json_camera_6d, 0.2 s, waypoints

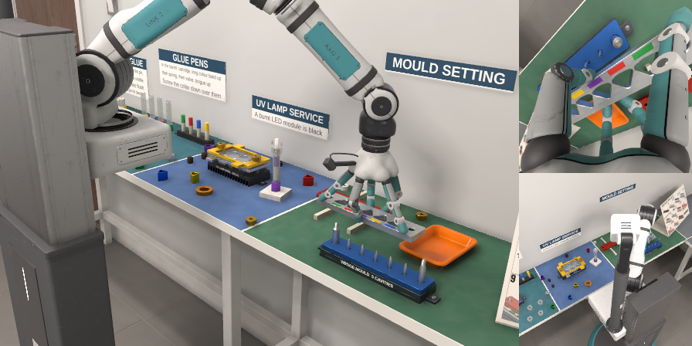R 245 86 1182, -1 92 38, 72 -26 64, 53, tips 0 -36 146, 107 -35 135, 17 29 146, -17 29 145, -109 -36 133. Base. Camera 633, 1 -93 -37
{"arm": {"position": [0.245, 0.086, 1.182], "rotation": [-0.690, -0.281, 0.668, 0.724, -0.258, 0.640], "gripper": 0.053, "thumb": [0.000, -0.036, 0.146], "index": [0.107, -0.035, 0.135], "middle": [0.017, 0.029, 0.146], "ring": [-0.017, 0.029, 0.145], "little": [-0.109, -0.036, 0.133]}, "base": [0.000, 0.000, 0.000]}

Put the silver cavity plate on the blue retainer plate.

{"arm": {"position": [0.251, 0.103, 1.144], "rotation": [-0.690, -0.277, 0.669, 0.724, -0.255, 0.641], "gripper": 0.038, "thumb": [0.000, -0.003, 0.128], "index": [0.110, -0.036, 0.131], "middle": [0.010, 0.002, 0.134], "ring": [-0.010, 0.003, 0.133], "little": [-0.111, -0.036, 0.131]}, "base": [0.000, 0.000, 0.000]}
